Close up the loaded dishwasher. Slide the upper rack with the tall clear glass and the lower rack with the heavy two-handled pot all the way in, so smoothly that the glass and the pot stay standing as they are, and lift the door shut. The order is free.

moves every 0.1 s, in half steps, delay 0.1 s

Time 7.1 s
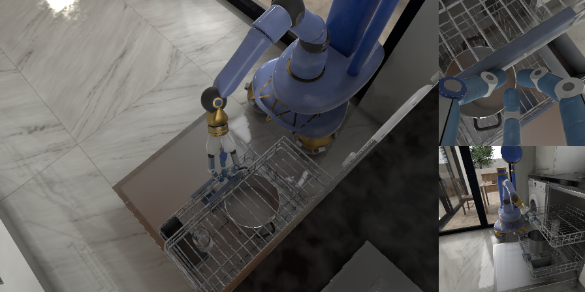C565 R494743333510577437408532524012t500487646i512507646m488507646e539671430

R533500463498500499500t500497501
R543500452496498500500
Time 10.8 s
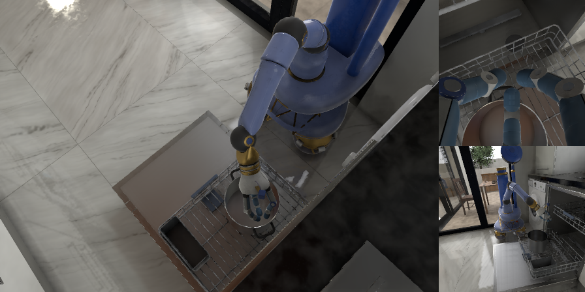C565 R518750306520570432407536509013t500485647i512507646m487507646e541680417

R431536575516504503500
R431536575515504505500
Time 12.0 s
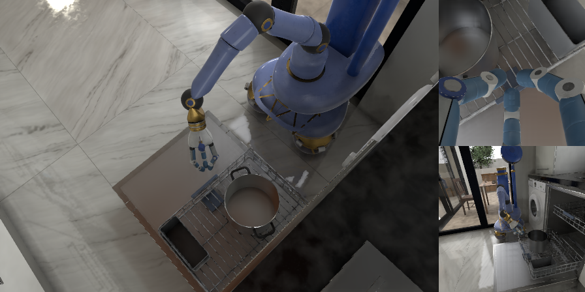C565 R473776356513574434408534520013t500485647i512507646m487507646e520683437

R451574556484504497500
R460582547481504498500
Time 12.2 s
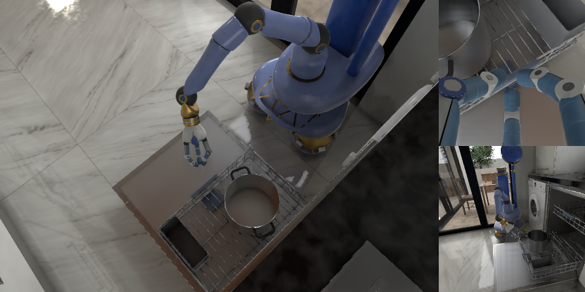C565 R469782361513571430409536519013t500485647i512507646m487507646e513688442

R469590536481502498500
R476594526479502497500
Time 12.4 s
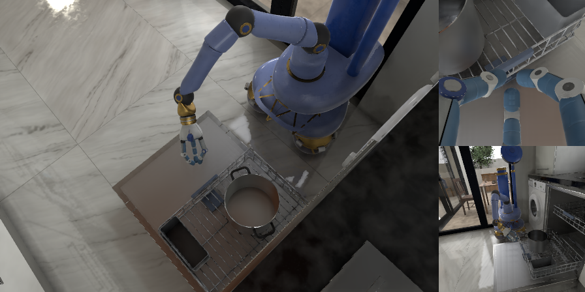C565 R463793367513564424409539517013t500485647i512507646m487507646e507696447

R487596518479502497500
R494596508481502498500
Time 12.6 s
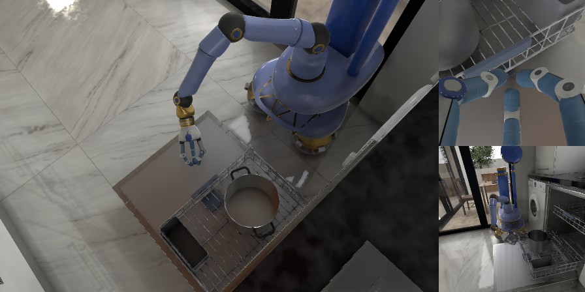C565 R461803369514558420410541514013t500485647i512507646m487507646e501706451

R505586494483502498500
R517572484485502499500
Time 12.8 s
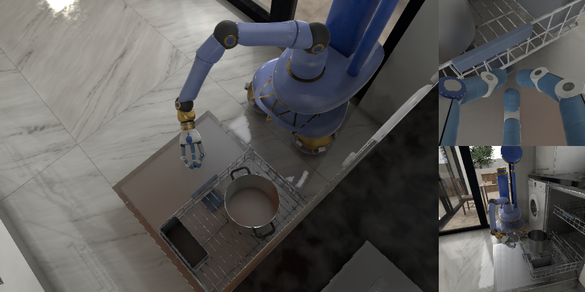C565 R461814369514552416411543512013t500485647i512507646m487507646e496717454

R526548475491500500500
R527522471496500500500
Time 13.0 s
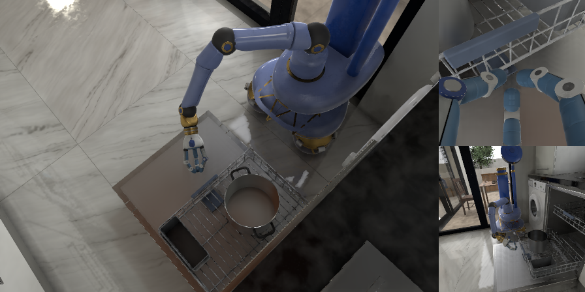C565 R462819368514548414411544510013t500485647i512507646m487507646e494727455

R518508480
hold
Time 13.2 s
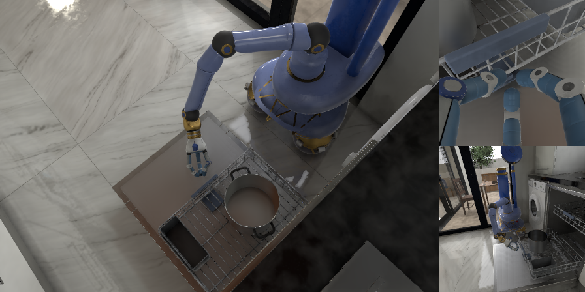C565 R466822364514547413411544509013t500485647i512507646m487507646e494730454

hold
hold
R511500487
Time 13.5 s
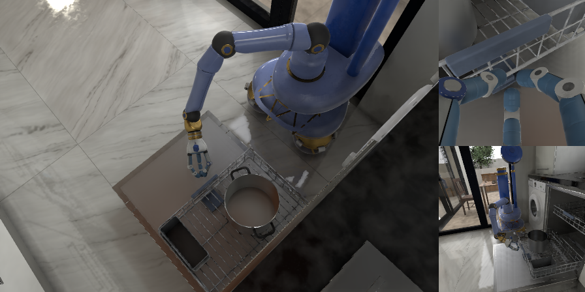C565 R466822364514547413411544509013t500485647i512507646m487507646e494730454

R520500476
R522500477
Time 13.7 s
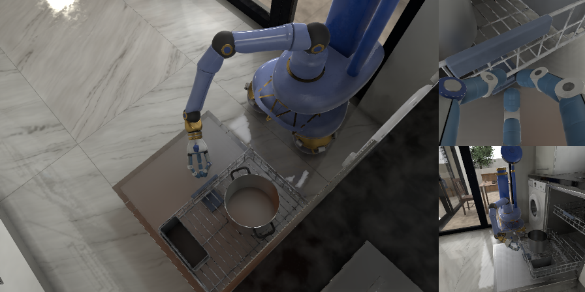C565 R467822363514547413411544509013t500485647i512507646m487507646e494730454

R521498479
R524498474
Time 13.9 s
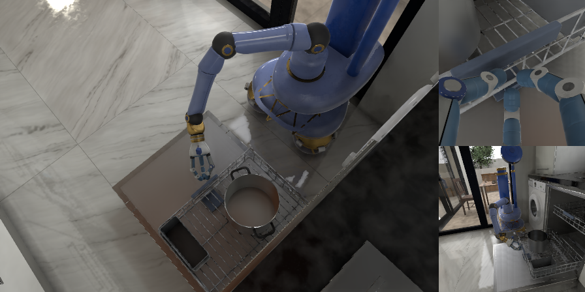C565 R469822360514547413411544509013t500485647i512507646m487507646e494730453

R529500467
R540500455t500496502
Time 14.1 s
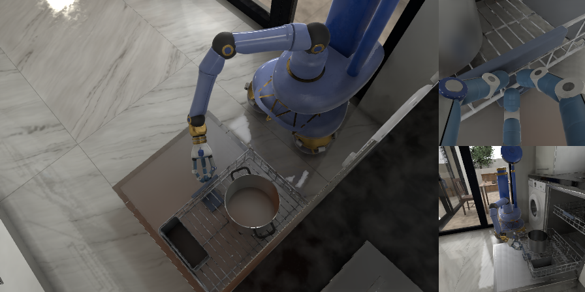C565 R471822358514547413411544509011t500488645i512507646m487507646e494729452

R549500444t500495502
R556500434500498500500
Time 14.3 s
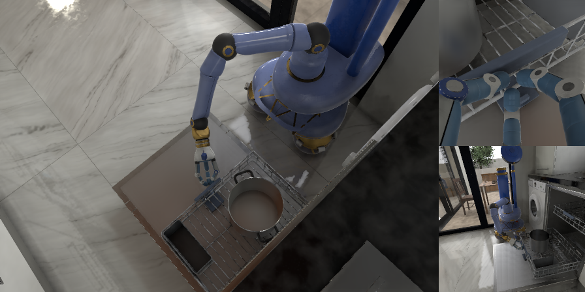C565 R474822355514547413411544509010t500489645i512507646m487507646e494729451

R560498431500496500500t500493503
R562498430500494500500t500493503
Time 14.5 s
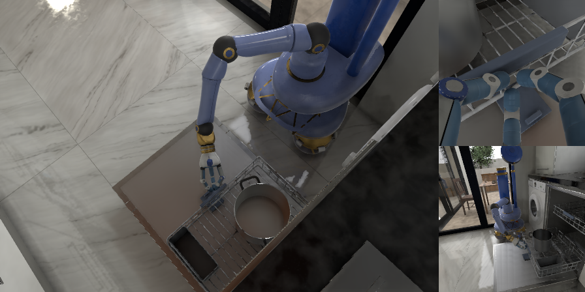C565 R481822346515547413411544509011t500489645i512507646m487507646e495730448

R561498432500494500500t500493503
R562498430500494500500t500493503
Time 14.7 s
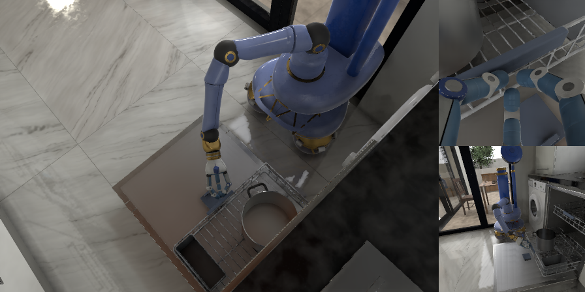C565 R486822341516547413410544507011t500488645i512507646m487507646e496731443

R562498430500494500500e515514450
R561498432500494500500t500493503e517514451
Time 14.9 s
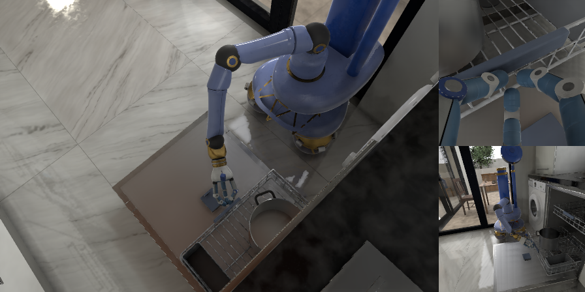C565 R495822332518547414410544505012t500487646i512507646m487507646e497733439

R562498430500494500500e520516450
R562500430498494499500e526512446
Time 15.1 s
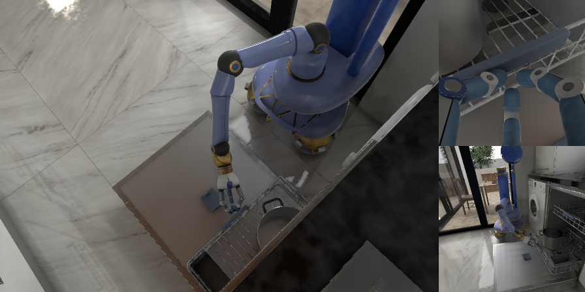C565 R501822324520547414410544503013t500486646i512507646m487507646e499734433

R561500432498494499500e528514447
R562498430500494500500
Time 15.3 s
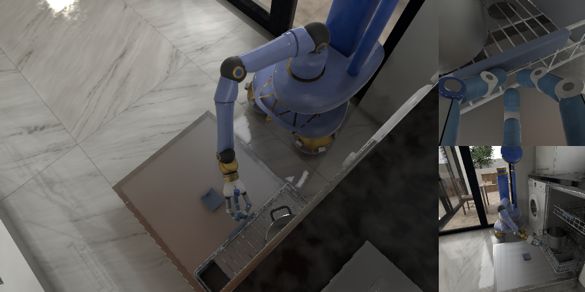C565 R508822317522547415410544501013t500485647i512507646m487507646e502735427

R562498430500494500500
R562498430
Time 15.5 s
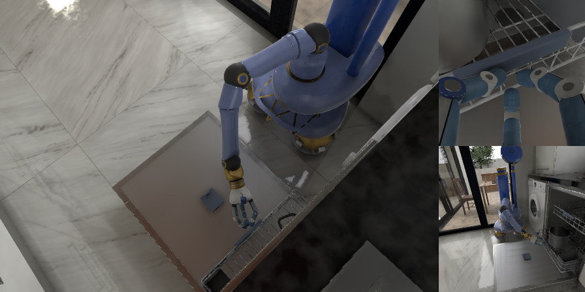C565 R515822310525547415410544499013t500485647i512507646m487507646e505737422

R562498430499496502500
R562498430
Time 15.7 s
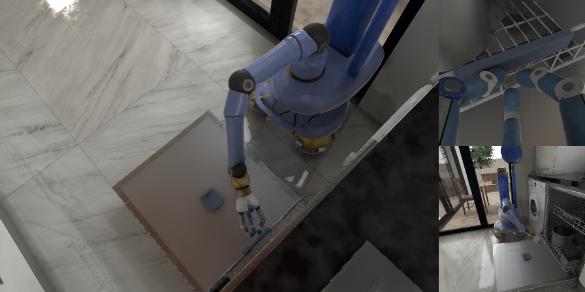C565 R521822302526547416410544497014t500484647i512507646m487507646e509738416

R561498432500498500500t500496501
R558498435
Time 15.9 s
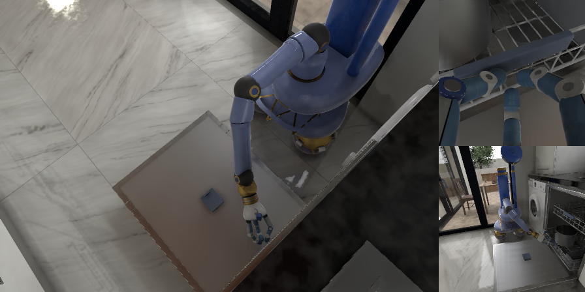C565 R528822295527547416410544496014t500484647i512507646m487507646e514740410

R556498438
R547498449
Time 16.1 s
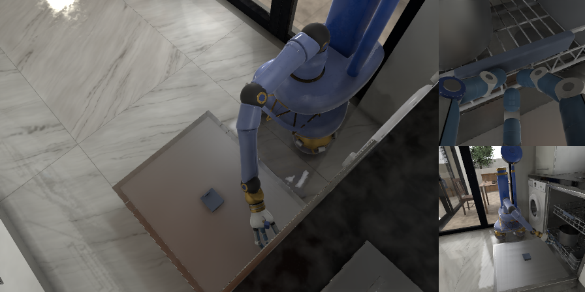C565 R534822288528547416410544495014t500484647i512507646m487507646e520742404

R535498459t500497501
R525500470t500498501
